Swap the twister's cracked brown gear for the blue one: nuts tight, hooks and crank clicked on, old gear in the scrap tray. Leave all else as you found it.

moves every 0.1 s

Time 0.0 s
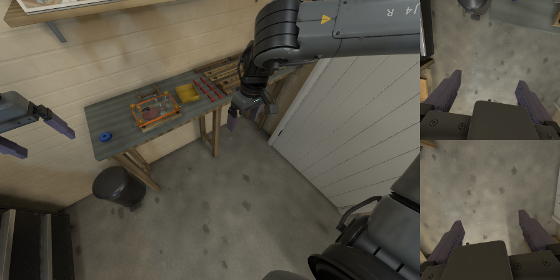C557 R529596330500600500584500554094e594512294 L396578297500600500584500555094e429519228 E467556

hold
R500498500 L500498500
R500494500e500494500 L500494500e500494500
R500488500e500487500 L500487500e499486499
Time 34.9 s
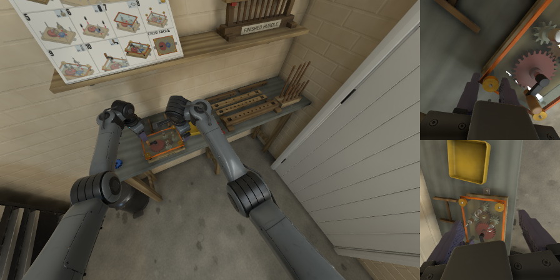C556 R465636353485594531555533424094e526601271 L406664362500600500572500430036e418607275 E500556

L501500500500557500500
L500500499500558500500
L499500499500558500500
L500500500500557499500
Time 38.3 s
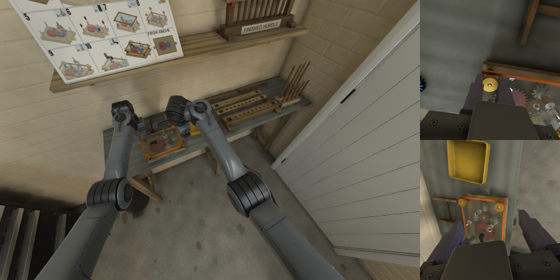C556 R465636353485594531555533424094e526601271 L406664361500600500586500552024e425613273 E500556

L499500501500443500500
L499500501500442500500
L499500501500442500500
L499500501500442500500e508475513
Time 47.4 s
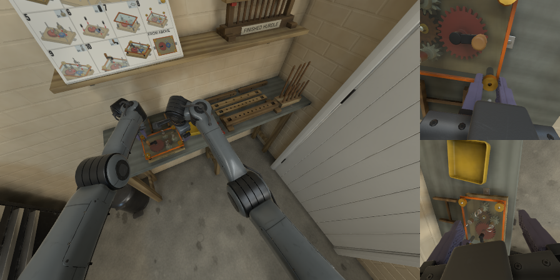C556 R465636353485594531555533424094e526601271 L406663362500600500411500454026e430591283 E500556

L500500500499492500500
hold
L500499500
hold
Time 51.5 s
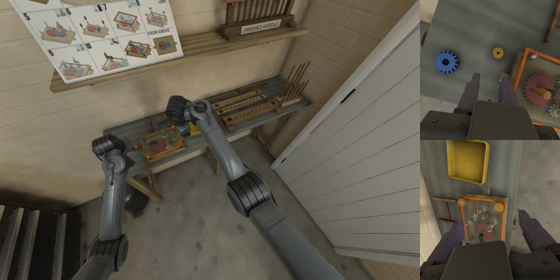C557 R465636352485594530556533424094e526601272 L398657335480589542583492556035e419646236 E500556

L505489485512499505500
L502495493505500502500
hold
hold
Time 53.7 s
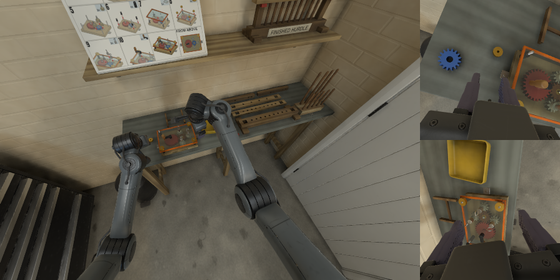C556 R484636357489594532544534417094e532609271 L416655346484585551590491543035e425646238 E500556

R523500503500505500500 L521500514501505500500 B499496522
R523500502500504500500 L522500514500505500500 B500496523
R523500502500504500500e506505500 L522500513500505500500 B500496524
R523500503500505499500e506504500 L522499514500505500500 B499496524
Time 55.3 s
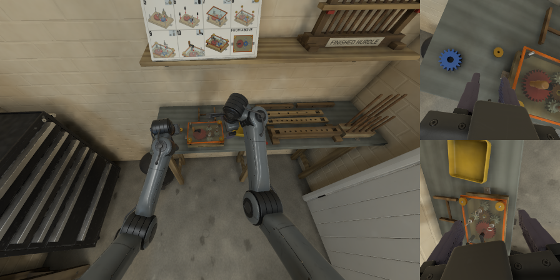C556 R522636357498594534521534408094e540620266 L453655365497585553598491519035e442639252 E500556

R512500498500503499500 L513500504500503500500 B500498512
R510500499 L511500504 B500498510
R508500499500501500500 L509500503500502499500 B500498509
R506501498 L507501501 B500499507
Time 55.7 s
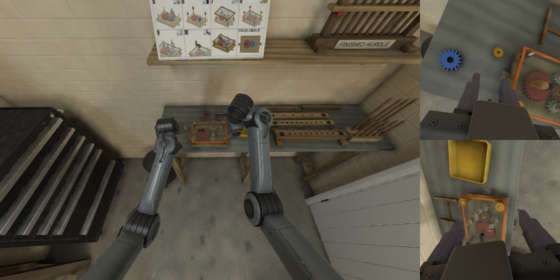C556 R527636357500594534518534408094e541622265 L458655366500585553598491515035e445637253 E500556

R504500499500501500500 L505500502500501500500 B500500505
R503499500 L503499502 B500500503
R502500500500501500500
R501500500 L501500500
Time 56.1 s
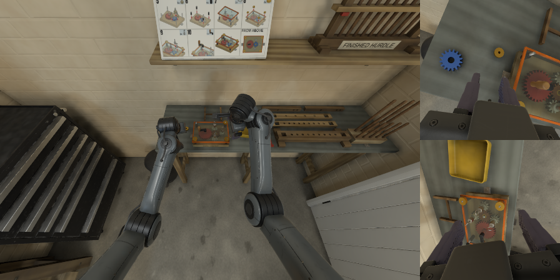C556 R528636356500594534517534407094e541622265 L459655367500585553599491514035e445637254 E500556

hold
hold
R500503501498511504460e505503499 L505499498497519511500
R499507501496522507460 L511498497493539522500
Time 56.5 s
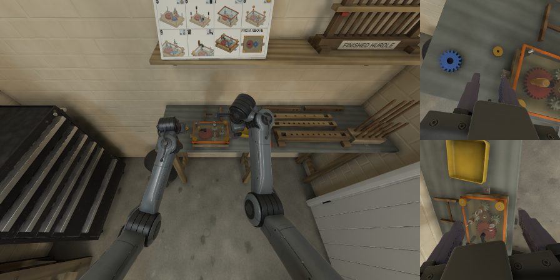C556 R528636356500594533510533406094e542623265 L460655367501586552600497503035e445637254 E500556

R499508502495525508460e508504499 L511498497492546526500
R498507502495525508500e507504499 L509498497492547524500
R497508501495526508460e506502500 L509498496492548522500
R497508501495526507471e505500501 L510498496492549521500
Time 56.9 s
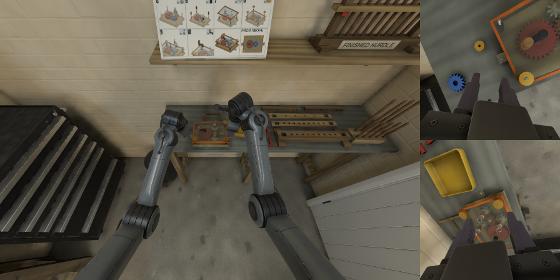C556 R527640357500597525469524408054e545624265 L465654365500591540572528436035e445632259 E500556

R498508502496526506500e504498502 L510498496492549519500
R497507502496526505500e504497503 L510498496492549518500
R497507502495526505500e504495505 L509498496492550516500
R498507501495527505500e502494505 L509498496492551514500
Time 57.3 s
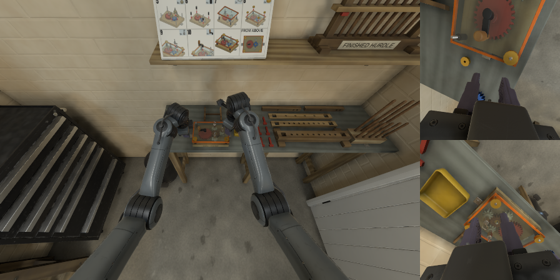C556 R526643358500598518434514426035e547622267 L469653363500596528499528404035e448625265 E500556

R498507501495527504500e500492506 L510497497492551513500
R497508502495526504500e499490507 L510497496492552512500
R497507502495526503500e498487509 L510497496492552510500
R497507501495527503500e496484510 L509497496492552508500
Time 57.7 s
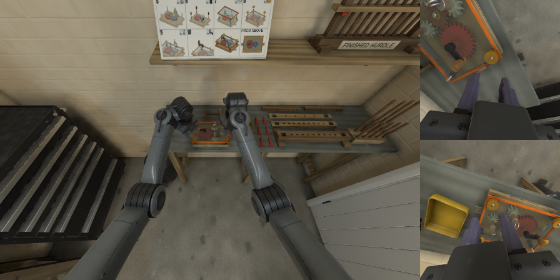C556 R525646358500600510409504458035e546618270 L473652362500599516426511433035e451615272 E500556

R497507501496527502500e492480510 L509497497492552506500
R497507502496526501500e489476511 L510497497492552505500
R497507502495526501500e486473511 L509497496492552503500
R498506501495524501500e485472510 L509497496493549501500
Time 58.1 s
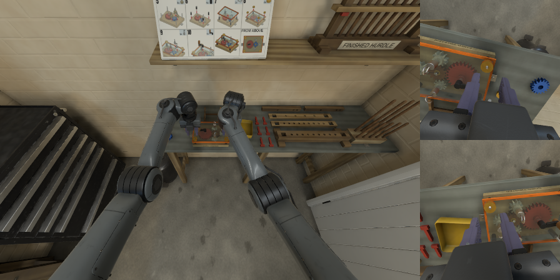C556 R524650359500600503400500498035e542608274 L478651360500600504400500506035e451599280 E500556

R498503500497515500500 L505498498496531501500
L501500499498510500500
hold
hold
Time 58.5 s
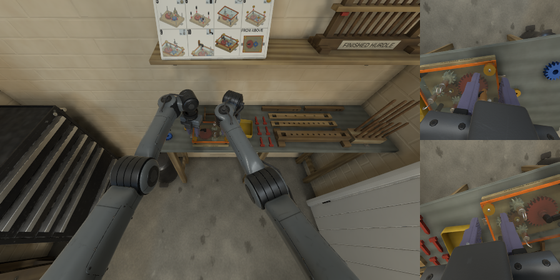C556 R523651359500600500401500511035e539603276 L479651359500600499406501533035e451592282 E500556

hold
hold
R501511500 L501510500
R502521499e495501498 L501520500
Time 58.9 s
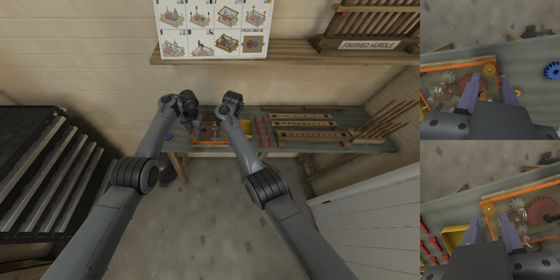C556 R523652359500600500401500511035e539603276 L479652360500600500405500533035e451593282 E500556

R501526498 L500526499
R500525500 L500525500
R500521500 L500520500
R500515500501500500480 L500515500501500500480
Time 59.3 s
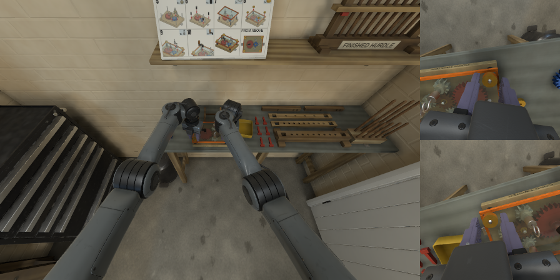C556 R524663359500600500401500511035e537604275 L479662359500600499405501533035e451596281 E500556

L499508500
R500502500500500500500 L500502500
hold
hold
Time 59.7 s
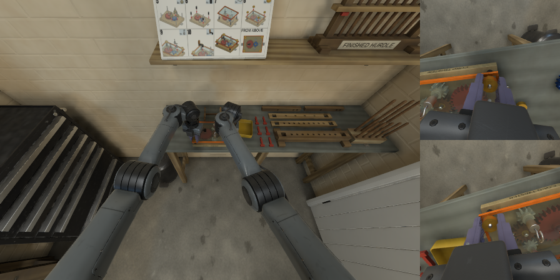C556 R524665359500600500401500511026e537605274 L479665359500600500406500533024e451598280 E500556

L500499501500500500500
R500500500500496500500 L500499501500496500500
R500500501500476500500 L500499501500475500500
R500500501500453500500 L500499501500453500500e504520492
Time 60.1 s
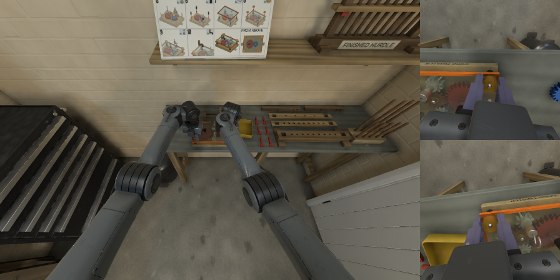C556 R524665359500600500401500486026e538606274 L479665359500600500400500508024e451599280 E500556

R500500501500443500500 L500499501500443501500
R501500501500441500500 L500499501500442501500
R501500501500441500500 L500499501500442500500
R501500501500442500500 L500499501500442500500
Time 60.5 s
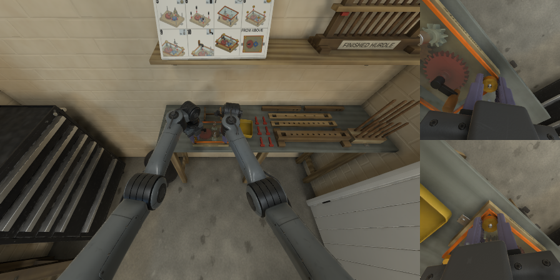C556 R524665359500600500448500414026e542612272 L479665359500600500431500428024e453608275 E500556

R500500501500442500500 L500499501500442500500
R501500501500442500500 L500499501500442500500
R501500501500441500500 L500499501500443500500
R501500501500441500500 L500499501500443501500
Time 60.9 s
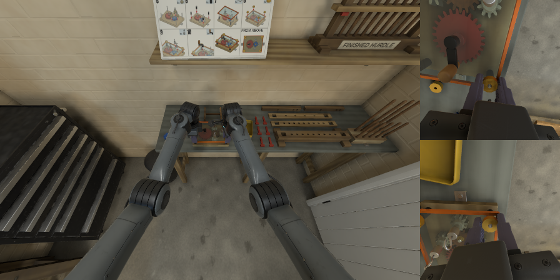C556 R524665359500600500533500406026e544615271 L479665359500600500512500401024e455613272 E500556

R501500501500442500500 L500499501500442501500
R501500501500442500500 L500499501500442500500
R501500501500441500500e506491507 L500499501500443500500
R501500501500441500500 L500499501500443500500
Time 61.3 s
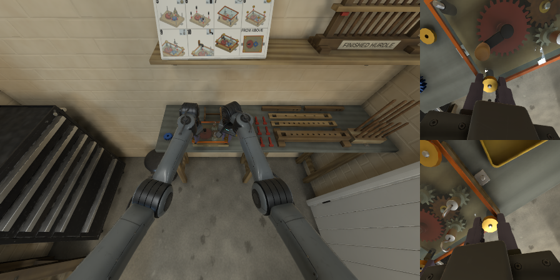C556 R524665359500600500594500466026e546613272 L479665359500600500584500446024e458613272 E500556

R501500501500442500500 L500499501500442500500
R501500501500442500500 L500499501500442500500e511485505
R500500501500441500500 L500499501500442500500
R500500501500441500500 L500499501500443500500
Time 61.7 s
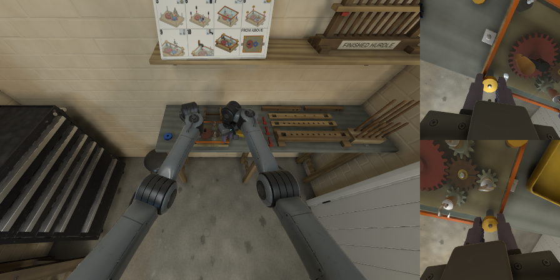C556 R524665359500600500586500551026e549607276 L479664359500600500595500531024e462608273 E500556

R500500501500441500500 L500499501500443500500
R500500501500442500500 L500499501500442500500
R500500501500442500500 L500499501499442500500
R500500501500442500500 L500499501499443500500
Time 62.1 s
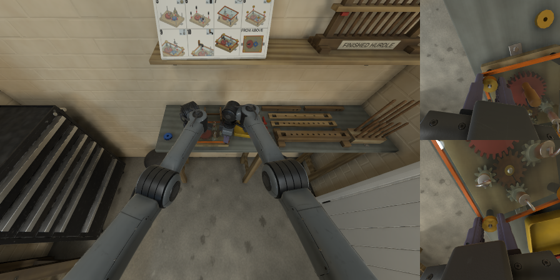C556 R524665359500600500515500599026e551597281 L479664359501600500536500593024e466599276 E500556

R500500501500441500500 L500499501500443501500
R500499501500441500500e500495502 L500499501500442501500e501492502
R500499501500442500500 L500499501500442500500
R500499501500442500500e500499500 L500499501500442500500e500499500
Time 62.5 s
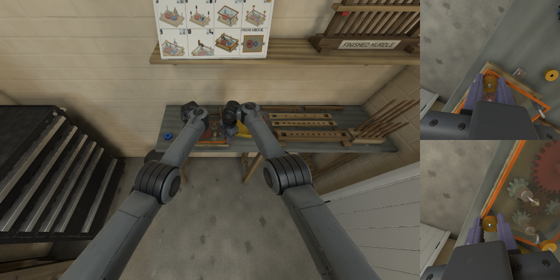C556 R524664359500600500433500574026e551593282 L479664359500600500451500587024e467593278 E500556

R500499501500442500500 L500499501500443500500e500500500
R500499501500442500500e500501500 L500499501500443500500e500502499
R500499501500442500500 L500499501500442500500
R500499501500445500510e500500500 L500499501500445500511e499494502
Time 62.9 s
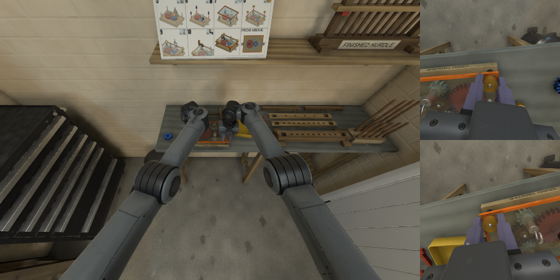C556 R524664359500600500400500496026e551592282 L479664359500600500402500518024e467593278 E500556

R500499501500461500500 L500499501500461500500e500500500
R500499501500480500500 L500499501500480500500e499505499
R501499501500492500500 L500499501500492500500
hold
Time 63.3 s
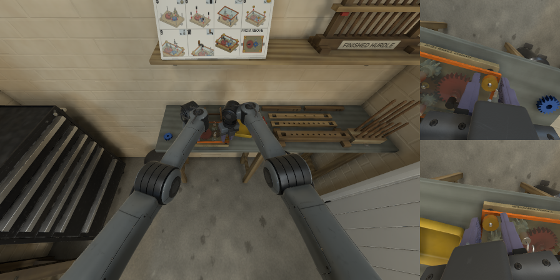C556 R524664359500600500405500467036e551592282 L479664360500600500401500489035e467594277 E500556

R500501500
hold
hold
hold
R500500500500525500500 L500500500500525500500e499508498
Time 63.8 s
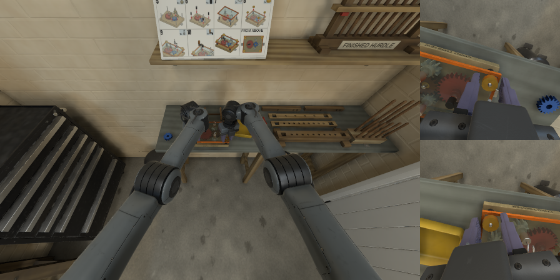C556 R524664359500600500405500468036e551592282 L479664359500600500401500490035e466594277 E500556

R500500500500549500500 L500500500500549500500
R500500499500557500500e501517495 L500501499500557500500
R500500500500558500500 L500500500500558500500
R500501500500558500500 L500500499500558500500e491522494
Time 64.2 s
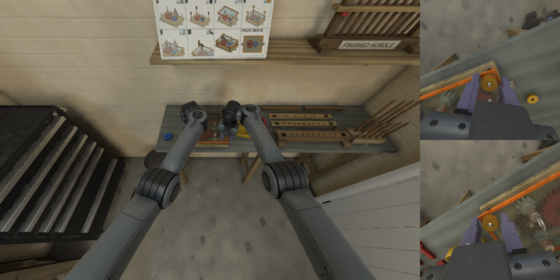C556 R524664359500600500411500546036e551598280 L479664359500600500424500565035e465601276 E500556

R500500500500558500500 L500500500500558500500
R500500499500558500500 L500501500500558500500
R499500500500558500500 L500501500500558499500
R500500500500558500500 L500500500500557499500
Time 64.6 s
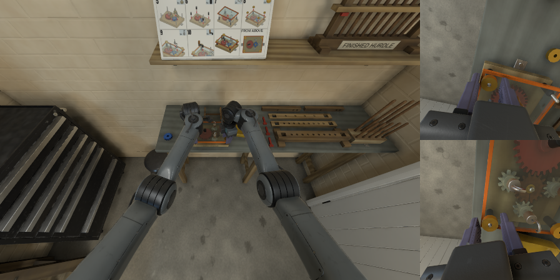C556 R524664359500600500480500598036e549608276 L479664359500600500503500600035e461610273 E500556

R500500500500558500500 L500500500500557500500
R500500500500557499500 L500500500500557500500
R500500500500557499500 L500500500500557499500
R500500500500558500500 L500500500500558499500
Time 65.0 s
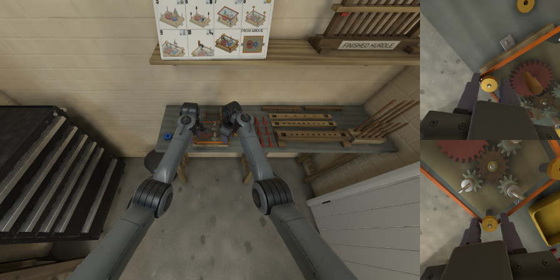C556 R524664359500600500563500578036e546614272 L479664359500600500579500562035e457614271 E500556

R500501500500558500500 L500500500500558500500
R500500500500557500500 L500500500500557500500
R500500500500557500500 L500499501500557500500
R500500500500557500500 L500500500500558500500
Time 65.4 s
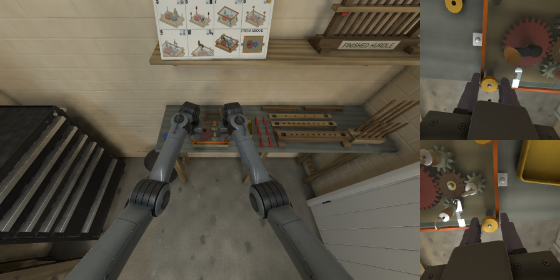C556 R524665359500600500600500501036e544615271 L479664359500600500598500479035e455613272 E500556

R499500501500558500500 L500500500500558499500
R499500500500558500500 L500500500499557499500e493482511
R500500500500557499500 L500499501500557500500
R501499501500557499500 L500499500500558500500
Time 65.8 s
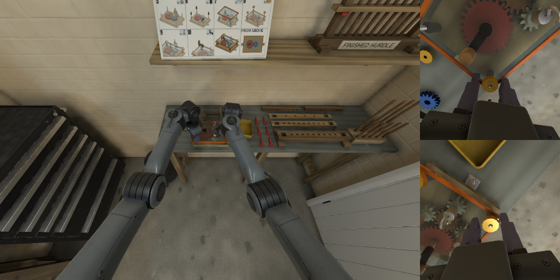C556 R524665359500600500564500423036e542612272 L479664360500600500545500411035e453606276 E500556

R500500500500558500500 L500500499500558500500
R500500500500558500500 L500500500500557500500
R501500500500557500500 L500500500500557500500
R500499500500557500500 L500500501500558499500
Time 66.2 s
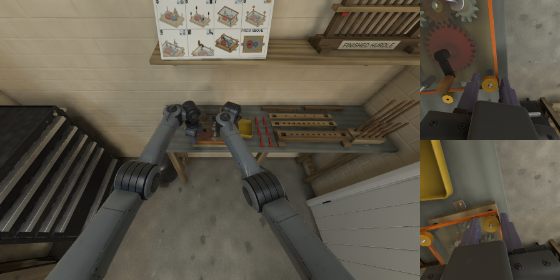C556 R524664359500600500481500402036e537604275 L479664359500600500460500408035e451597281 E500556

R500500500500558500500 L500500500499558500500e500487504
R499500500500557500500 L500499500500557500500e501496501
R500500500500557500500 L501500500500558500500e500499500
R500499500500558500500 L500500500500558500500e500500500
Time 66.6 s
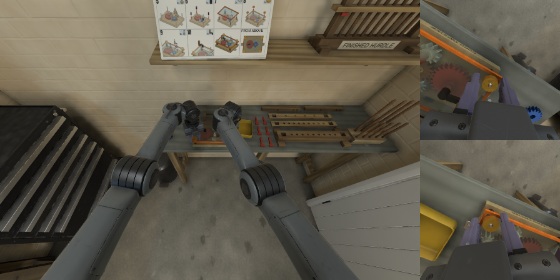C556 R524665359500600501412500452036e534596277 L479664359500600500404500473035e451593282 E500556

R500500500499555500479 L500500500500555500480
R500500500500538500500 L500500500500538499500e499501500
R500500501500520500500 L500500501500520500500e499507498
R500501499500508500500 L499501499500508500500
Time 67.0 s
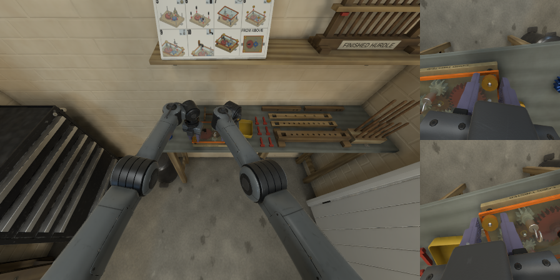C556 R524664359500600500400500509036e534592278 L479664359500600500405500531035e451594281 E500556

hold
hold
hold
hold
hold
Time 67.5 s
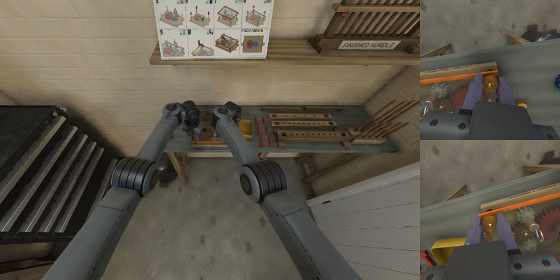C556 R524664359500600500401500511025e534592278 L479664359500600500406500533026e451594281 E500556

R501499501500475500500e502513497 L500500500500475500500
R500499501500451500500 L500500500500451500500
R500499500500443499500e504520494 L500500500500443500500e502520493
R501499500500442499500 L500500501500442500500
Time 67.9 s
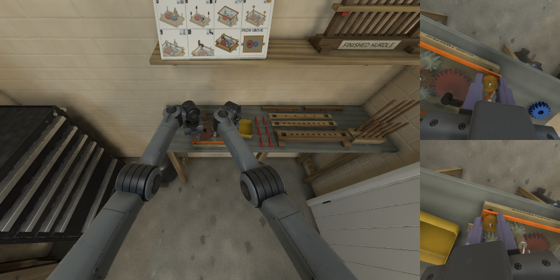C556 R524664359500600500416500445024e535599276 L479664359500600500406500465026e451600280 E500556

R501499500500441500500 L500500501500442500500
R501499500500441500500 L500500501500442500500
R501499500500442500500 L500500501500442500500
R501499501500442500500 L500500501500442500500
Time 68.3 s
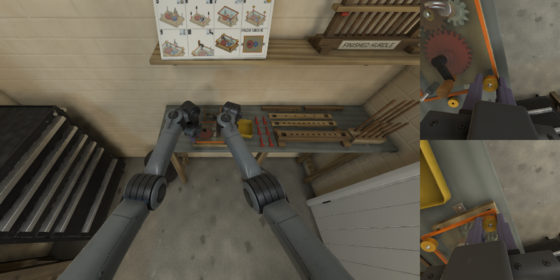C556 R524664359500600500489500401024e539607274 L479664359500600500468500405026e453608275 E500556

R501499501500441500500 L500499501500442500500
R501499501500441500500 L501499501499442500500
R501499501500442500500 L501499501499442500500
R501499501501442500500 L501499501500442500500
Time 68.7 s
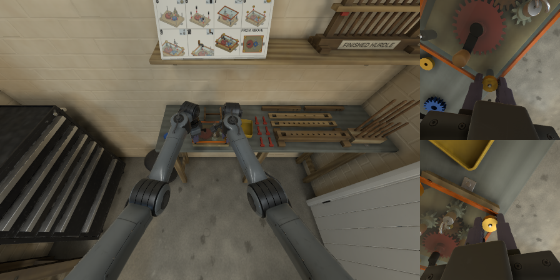C556 R524664359500600500570500429024e542613272 L479664359500600500553500415026e456613272 E500556

R501499501501441500500 L501499501500442500500
R501499501500441500500 L501499501500442500500
R501499501500442500500 L500499501500443500500
R501499502501442500500 L500499501500443500500
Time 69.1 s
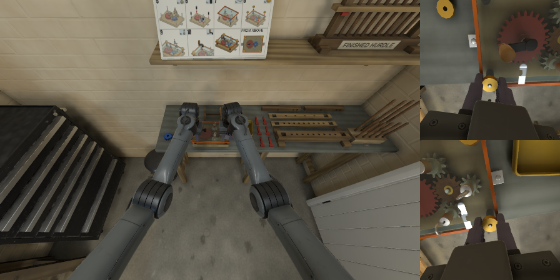C556 R524664359500600500600500509024e545615271 L479664359500600500599500487026e458614271 E500556

R501499502501442500500 L500499501499442500500e510486505
R500499502500441500500 L500499501499442500500
R500499502500441500500 L500499501500442500500
R500499501501442500500 L500499501500442501500
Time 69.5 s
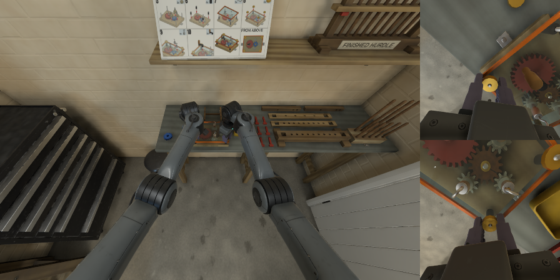C556 R524664359500600500556500583024e547612273 L479664359501600500572500569026e462608273 E500556

R500499501501442500500e508483511 L500499501500443501500
R500499501500441500500 L500499501500443501500
R500499501500441500500 L500499501500442500500
R500499501500442500500 L500499501500442500500
